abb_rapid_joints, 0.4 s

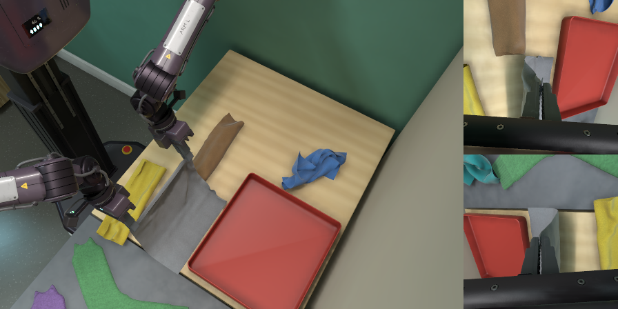R joints 46 62 -79 118 -45 -49 31, 445 -213 973, 46 0 -89, -89 0 -46, 2. L joints 72 20 -105 103 -67 -48 78, 446 23 972, 47 0 -89, 89 -1 47, 3. Torso joints 907. Base. Camera 817 -381 1957, -24 42 -88, 85 53 2
T_ROB_R: MoveAbsJ [45.8,61.8,-78.5,117.6,-45.4,-48.9,31.2], vmax, fine, tool0;
T_ROB_R: g_MoveTo 2.4;
T_ROB_L: MoveAbsJ [72.4,19.6,-105.3,102.7,-66.7,-48.4,78.4], vmax, fine, tool0;
T_ROB_L: g_MoveTo 3.3;
Set_torso [906.8];
Set_base [0.0,0.0,0.0];

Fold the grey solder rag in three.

T_ROB_R: MoveAbsJ [43.6,63.4,-80.0,119.6,-42.2,-50.0,30.0], vmax, fine, tool0;
T_ROB_R: g_MoveTo 0.0;
T_ROB_L: MoveAbsJ [70.3,19.2,-105.8,104.1,-67.9,-50.2,81.1], vmax, fine, tool0;
T_ROB_L: g_MoveTo 6.2;
Set_base [-0.1,-0.2,0.0];
